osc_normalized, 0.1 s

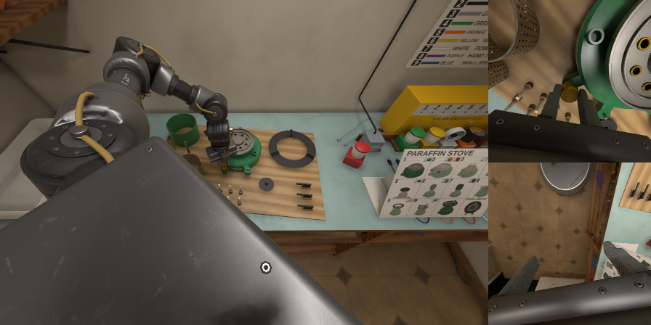R 375 -275 444, 0 0 -100, 48 88 0, 110. L 375 428 96, 0 0 -100, 94 -34 0, 28. Base. Head 43 56. Camera 102 49 780, 41 39 -83, 69 -73 0

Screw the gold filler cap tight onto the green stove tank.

[0.000, 0.000, 0.000, 0.000, 0.000, 0.000, -1.00, 0.000, 0.003, -0.016, 0.000, 0.000, 0.000, 0.99, 0.000, 0.000, 0.000, 0.000, 0.000]
